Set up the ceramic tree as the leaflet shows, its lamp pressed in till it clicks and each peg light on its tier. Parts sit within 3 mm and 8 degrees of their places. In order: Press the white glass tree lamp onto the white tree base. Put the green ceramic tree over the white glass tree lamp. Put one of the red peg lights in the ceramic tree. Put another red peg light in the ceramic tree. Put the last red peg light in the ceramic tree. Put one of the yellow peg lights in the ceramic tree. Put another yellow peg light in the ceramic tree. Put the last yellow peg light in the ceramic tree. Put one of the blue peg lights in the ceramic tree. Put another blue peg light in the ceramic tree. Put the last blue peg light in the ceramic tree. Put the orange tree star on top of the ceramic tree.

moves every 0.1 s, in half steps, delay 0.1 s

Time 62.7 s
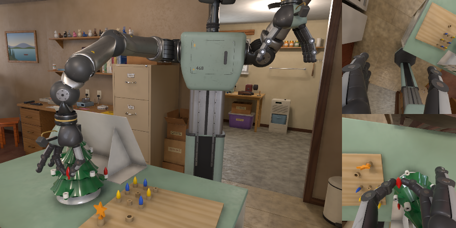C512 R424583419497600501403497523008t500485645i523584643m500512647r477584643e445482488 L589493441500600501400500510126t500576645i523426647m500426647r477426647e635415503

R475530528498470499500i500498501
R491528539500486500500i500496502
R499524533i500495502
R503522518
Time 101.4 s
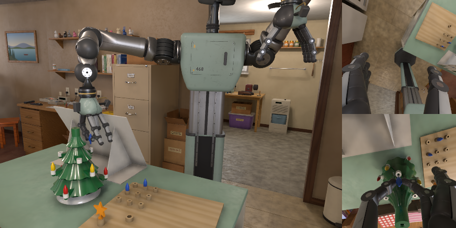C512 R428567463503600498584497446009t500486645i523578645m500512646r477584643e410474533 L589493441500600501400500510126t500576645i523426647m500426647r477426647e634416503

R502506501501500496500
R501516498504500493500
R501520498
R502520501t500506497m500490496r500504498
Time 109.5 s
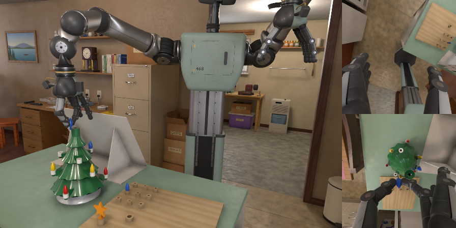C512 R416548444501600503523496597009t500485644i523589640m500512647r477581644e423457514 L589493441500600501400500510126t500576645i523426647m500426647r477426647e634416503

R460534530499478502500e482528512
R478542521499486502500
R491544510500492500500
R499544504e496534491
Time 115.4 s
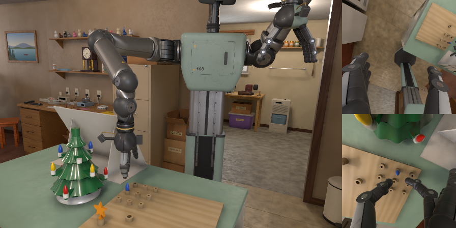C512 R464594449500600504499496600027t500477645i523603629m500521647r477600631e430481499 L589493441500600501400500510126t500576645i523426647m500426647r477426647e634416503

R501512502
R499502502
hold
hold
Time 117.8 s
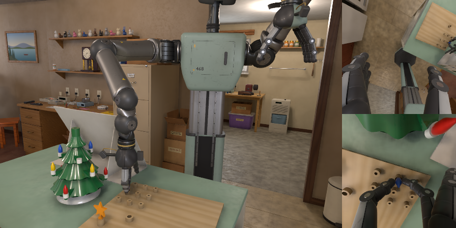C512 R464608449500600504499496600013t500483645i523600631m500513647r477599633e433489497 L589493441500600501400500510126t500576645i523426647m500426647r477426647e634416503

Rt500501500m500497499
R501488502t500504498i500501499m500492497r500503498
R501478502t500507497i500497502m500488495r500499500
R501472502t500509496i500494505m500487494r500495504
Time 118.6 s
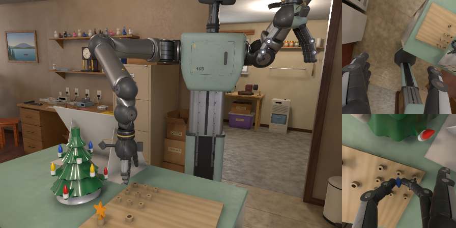C512 R464598448500600503498497600009t500485645i523590639m500511646r477593637e431485499 L589493441500600501400500510126t500576645i523426647m500426647r477426647e634416503

R481420472502464501500
R469420454501442502500i500502499r500497502
R457424440499424502500e521470485
R450428434500414500500
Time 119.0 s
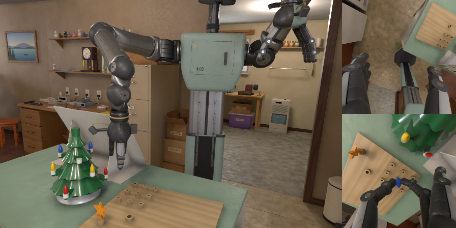C512 R458581440498600503463497593009t500485645i523586642m500511646r477588640e432474499 L589493441500600501400500510126t500576645i523426647m500426647r477426647e634416503

R449428431502410501500
R451428432499412502500e547474467
R454436441499418502500e543482473
R454452464499424502500
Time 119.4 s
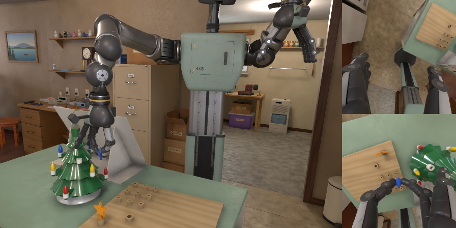C512 R447566425497600502414497551009t500485645i523589640m500511646r477587641e439467494 L589493441500600501400500510126t500576645i523426647m500426647r477426647e634416503

R452472486499430502500
R444494513500432500500e485504510
R440510535500438500500
R448518552499452502500
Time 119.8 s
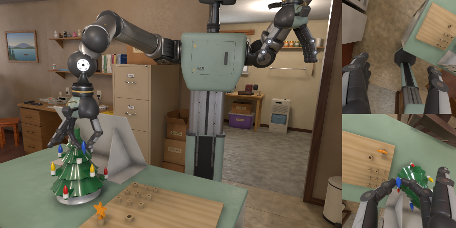C512 R435561423497600500400497500009t500485645i523589640m500511646r477587641e440464494 L589493441500600501400500510126t500576645i523426647m500426647r477426647e634416503

R460514559499468502500
R477510558500484500500e458504540
R489508553e460514539
R496514536e475518522
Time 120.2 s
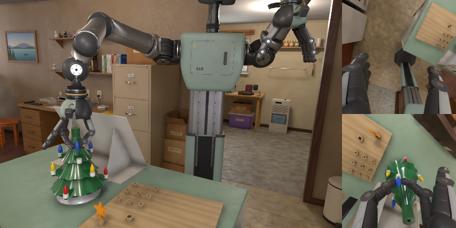C512 R427565435497600499402497479009t500485645i523589640m500511646r477587641e429464504 L589493442500600501400500510126t500576645i523426647m500426647r477426647e634416503

R499518516
R503510505
R504502501
hold
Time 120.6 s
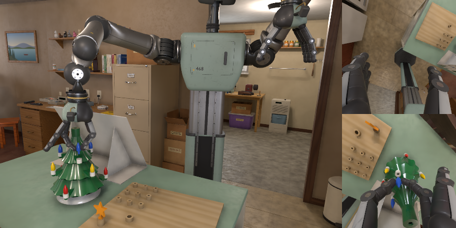C512 R427568438497600499402497479009t500485645i523589640m500511646r477587641e425466508 L589493441500600501400500510126t500576645i523426647m500426647r477426647e634416503

hold
hold
hold
hold
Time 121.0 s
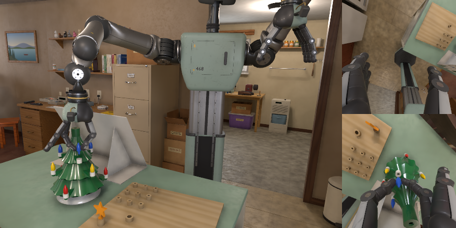C512 R427568438497600499402497479009t500485645i523589640m500511646r477587641e425466508 L589493441500600501400500510126t500576645i523426647m500426647r477426647e634416503

hold
hold
hold
R501506502
R501516502
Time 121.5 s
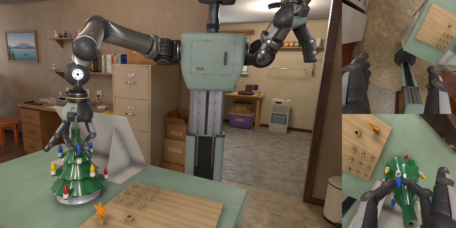C512 R427568438497600499402497479009t500485645i523589640m500511646r477587641e425466508 L589493441500600501400500510126t500576645i523426647m500426647r477426647e634416503

R502520501
R500520500t500506498m500490496
R501518502t500502499m500497499
R501514502t500499500m500501500
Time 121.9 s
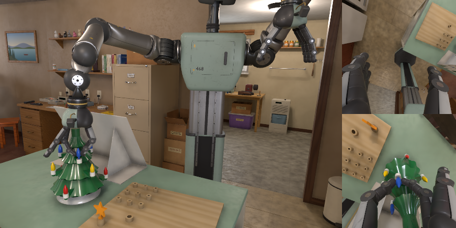C512 R426574437497600500402497479009t500485645i523589640m500512647r477587641e426469506 L589493441500600501400500510126t500576645i523426647m500426647r477426647e634416503

R501506502
Rt500499500
Rt500499500m500501500
Rt500497500m500503500
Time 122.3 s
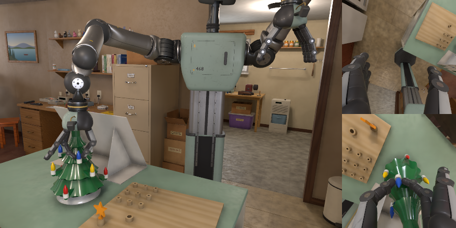C512 R426575437497600499402497479012t500483645i523589640m500513647r477587641e426470506 L589493441500600501400500510126t500576645i523426647m500426647r477426647e634416503

Rt500492500i500505497m500509500r500505497
Ri500506496m500508500r500508494
Rt500496500i500511492r500511492
Rt500499500m500502500r500511492
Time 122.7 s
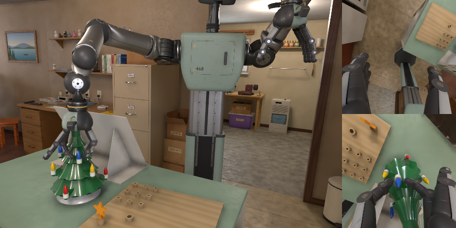C512 R426575437497600499402497479026t500477645i523592638m500520647r477592638e426470506 L589493441500600501400500510126t500576645i523426647m500426647r477426647e634416503

R503492503i500508494r500508493
R503482503i500504497
R501470502i500504496r500504496
R501460502r500504496
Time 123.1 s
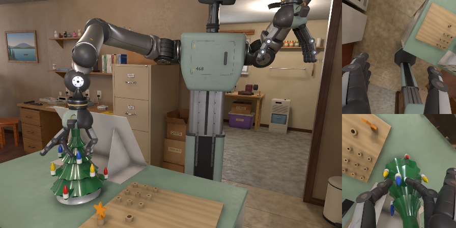C512 R426572437497600499402497479027t500476645i523600631m500521647r477598633e426469507 L589493441500600501400500510126t500576645i523426647m500426647r477426647e634416503

R503462503r500504496
R503472503
R503486503
hold
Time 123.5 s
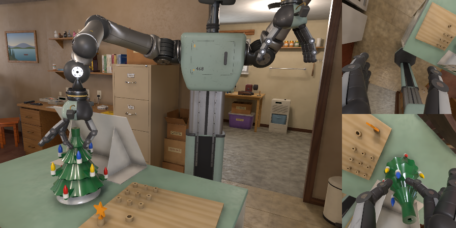C512 R426566438497600499402497479027t500476645i523602629m500521647r477598633e425466508 L589493441500600501400500510126t500576645i523426647m500426647r477426647e634416503

Rr500506494
hold
R501498502r500504496
R503494497500508500500r500504496
R503490488500516500500
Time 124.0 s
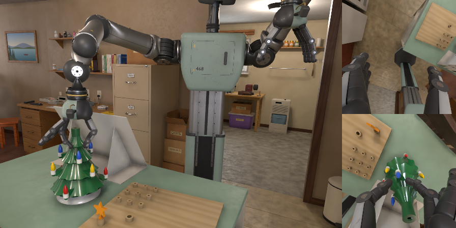C512 R426566437497600500402497480027t500476645i523602629m500521647r477599633e425466508 L589493441500600501400500510126t500576645i523426647m500426647r477426647e634416503

R503484474502534501500r500504496
R503478459502552499500
R507472446502570499500
R510468434502586499500
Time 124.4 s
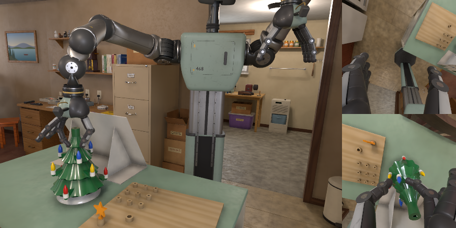C512 R426562430498600502401498512027t500476645i523602629m500522647r477598633e431466502 L589493441500600501400500510126t500576645i523426647m500426647r477426647e634416503

R516480436503592497500r500504496e607532414
R525494441503598497500t500501500m500498500e619544417
R536510448501596498500e608562435
R545530459499594498500t500504499i500499501m500493498r500504497e580570458
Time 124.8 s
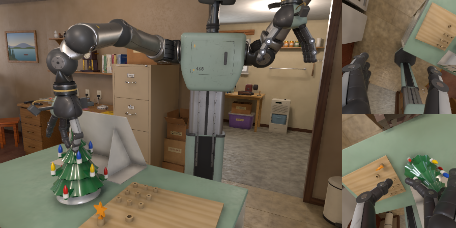C512 R431560416503600505433498574026t500477645i523602629m500521647r477598633e451473485 L589493441500600501400500510126t500576645i523426647m500426647r477426647e634416503

R555558468499596496500t500502500i500501500m500498500r500505496e553566475
R562578480497594495500t500502499i500500501m500497499e526560489
R562582488497586495500t500500501i500500501m500501501e518558495
R554576492497576497500t500501500m500501500e506546500
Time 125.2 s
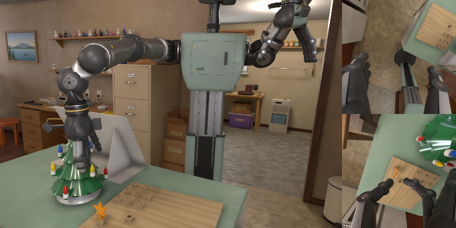C512 R444574408509600501498499600020t500479644i523603629m500517646r477601630e463486479 L589493441500600501400500510126t500576645i523426647m500426647r477426647e634416504

R545564496497558497500e501538504
R532552499496540499500t500501500m500501500e506536500
R516538502498520499500i500501499e517532499
R509530505e519526497
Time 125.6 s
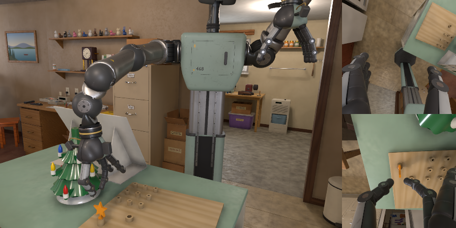C512 R452588406510599496536500593021t500479645i523601630m500518646r477602630e464495479 L589493441500600501400500510126t500576645i523426647m500426647r477426647e634416503

R504518507e515518498
R504504507i500502498e509508498
R502496507
hold
hold
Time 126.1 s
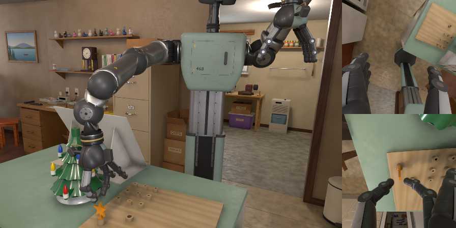C512 R452591406510599496537500593021t500480645i523601631m500518646r477602630e466498479 L589493441500600501400500510126t500576645i523426647m500426647r477426647e634416503

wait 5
R504506509500502500500
R504514509
R504512509
hold
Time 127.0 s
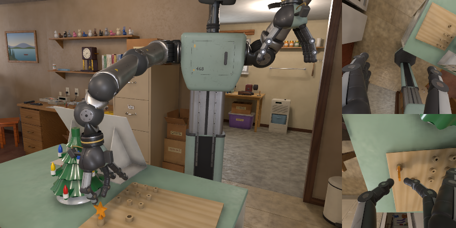C512 R452593406510599496538500593021t500480645i523601631m500518646r477602630e467499479 L589493441500600501400500510126t500576645i523426647m500426647r477426647e634416503

hold
hold
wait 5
R502506507t500501500i500502498m500499500
R502514507
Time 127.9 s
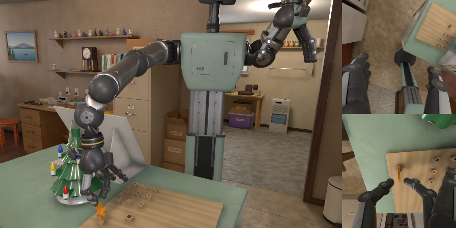C512 R453594406510599496538500593021t500480645i523601631m500518646r477602630e467500479 L589493441500600501400500510126t500576645i523426647m500426647r477426647e634416503

R502524507t500504499i500501499m500495498r500500499
R502526507t500501500i500502498m500499500r500501499
R504524507t500504500m500497500
R502516507t500504500m500498501
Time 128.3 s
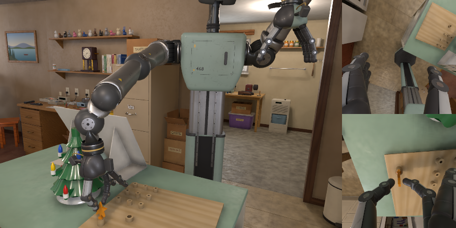C512 R453599406510599497538499593016t500482644i523600632m500515645r477600632e469504479 L589493441500600501400500510126t500576645i523426647m500426647r477426647e634416503

R500506506m500497501
Rt500504500m500496500
R502498507t500504500m500495500
Rt500504500m500495500
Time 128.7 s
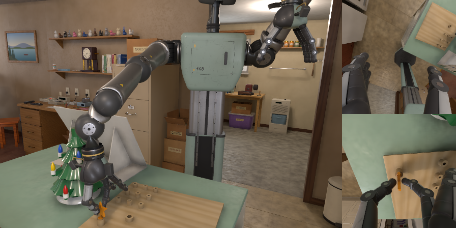C512 R453602406510599496538500593008t500486644i523600632m500512646r477601631e470505480 L589493441500600501400500510126t500576645i523426647m500426647r477426647e634416503

Rt500504500m500495500
Rt500504500m500498500
R502496509t500502499m500496498
R501496511t500504498i500500499m500491496r500499501
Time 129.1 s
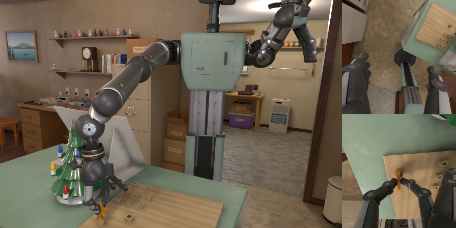C512 R453602406510599496538500593003t500489645i523600632m500510647r477601631e470505480 L589493441500600501400500510126t500576645i523426647m500426647r477426647e634416503

Rt500507496i500496503m500486493r500495504
R502496509i500494505m500487494r500493506
Rt500508497i500495504r500493506
Ri500497502r500494505
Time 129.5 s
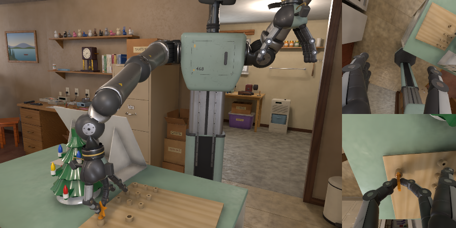C512 R453602407510599496538500593001t500489644i523594637m500508646r477597634e469505480 L589493441500600501400500510126t500576645i523426647m500426647r477426647e634416503

R502492507i500497502
R502482507r500497502
R502472507t500507497i500497502r500498501
R502468509e497486497
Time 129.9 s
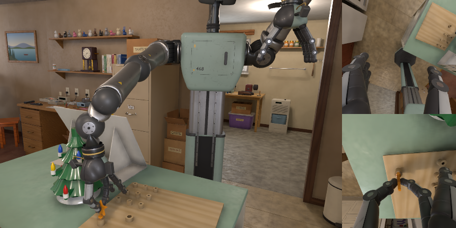C512 R453600407510599496538500593001t500490644i523590639m500508646r477590639e468504480 L589493441500600501400500510126t500576645i523426647m500426647r477426647e634416503

R501462511r500497502e488480499
R501456513r500496502e465466505
R492446521500502500500e432452518
R478436542500504500500e398448536
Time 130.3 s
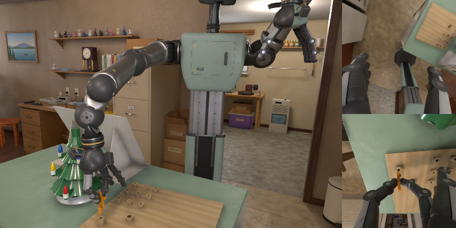C512 R453593407510599496538500593001t500490644i523588641m500508646r477587641e463498480 L589493441500600501400500510126t500576645i523426647m500426647r477426647e634416504

R465424557500506500500i500499500r500496502e392446551
R458412567501506498500e400438559
R457410573501506498500i500498501r500496502e415430565
R454410576502508499500i500496502r500497501e431424566
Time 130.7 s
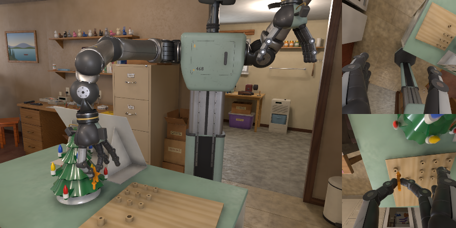C512 R445577416509599495541501591001t500490644i523586641m500508646r477582643e439485492 L589493441500600501400500510126t500576645i523426647m500426647r477426647e634416503

R454414574502508499500e447432564
R455414570502508499500i500496502r500497501e454442566
R453414570502506499500e463448564
R451414571502506501500i500497501e470450562
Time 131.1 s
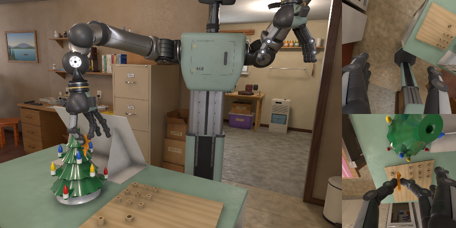C512 R434557432509599494547501588001t500490644i523583643m500508646r477579645e423470509 L589493441500600501400500510126t500576645i523426647m500426647r477426647e634416503

R456418567502508501500e477456558
R463426558502508499500i500497501e486460550
R470446548
R478470533502502501500
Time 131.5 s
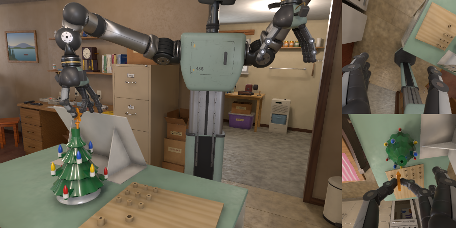C512 R423540446509599494552500585001t500490644i523579644m500508646r477578645e417460524 L589493442500600501400500510126t500576645i523426647m500426647r477426647e634416503

R488494521
R495512509500502500500
R501516504
hold
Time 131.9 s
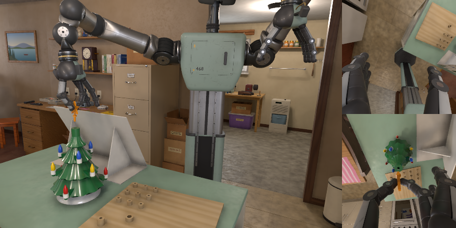C512 R420537451509599494553500585001t500490644i523578645m500508646r477578645e415460529 L589493441500600501400500510126t500576645i523426647m500426647r477426647e634416503

hold
hold
hold
hold
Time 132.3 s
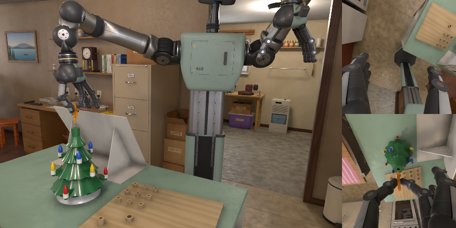C512 R420538451509599494554500584001t500490644i523578645m500508646r477578645e414461529 L589493441500600501400500510126t500576645i523426647m500426647r477426647e634416503

R502498499
R503500497
hold
hold
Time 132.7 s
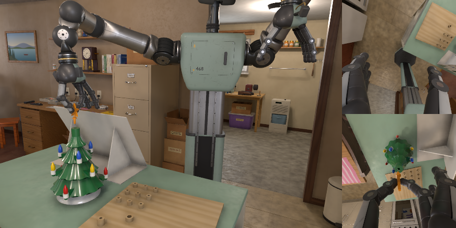C512 R420539451509599494554500584001t500490644i523578645m500508646r477578645e415461528 L589493441500600501400500510126t500576645i523426647m500426647r477426647e634416503

hold
hold
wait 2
R503504503504500499500
R503512503509500498500
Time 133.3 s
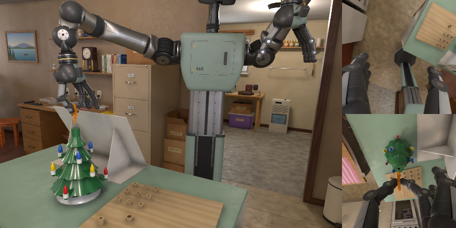C512 R420539450509599494554500584001t500490644i523578645m500508646r477578645e415461528 L589493441500600501400500510126t500576645i523426647m500426647r477426647e634416503

R504518501508500500500
R502520501504500499500
R501518502
R503518505
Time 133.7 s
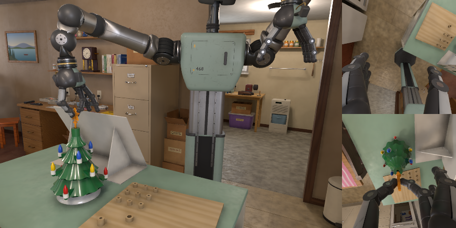C512 R420543450510599500553495584001t500490644i523578645m500508646r477578645e416462524 L589493441500600501400500510126t500576645i523426647m500426647r477426647e634416503

R503516505
R503512503
R504506501
hold
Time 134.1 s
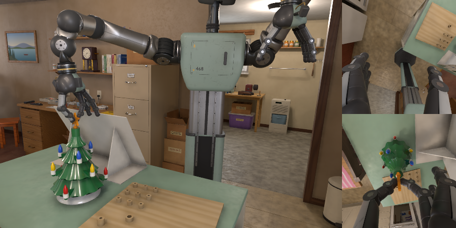C512 R420547451511599500553495584001t500490644i523578645m500508646r477578645e416463524 L589493442500600501400500510126t500576645i523426647m500426647r477426647e634416503

hold
hold
Rt500506498m500491497
Rt500502499m500497499
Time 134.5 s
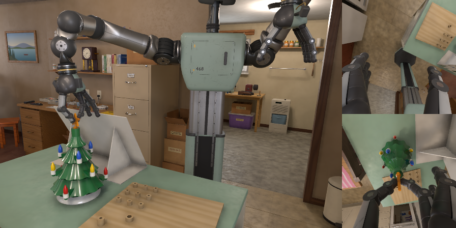C512 R420547451510599500553495584001t500490644i523578645m500508646r477578645e416463524 L589493441500600501400500510126t500576645i523426647m500426647r477426647e634416503

Rt500499500m500501500
hold
Rt500499500
Rt500499500m500501500
Rt500497500m500503500
